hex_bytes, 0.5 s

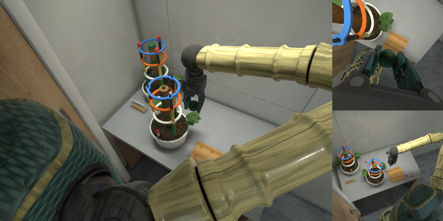R 53 634 551, 0 100 0, 91 0 -41, 40. Base. Camera 1051, -8 77 64, 100 10 0

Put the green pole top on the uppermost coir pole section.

99D376459800800800B98800800800
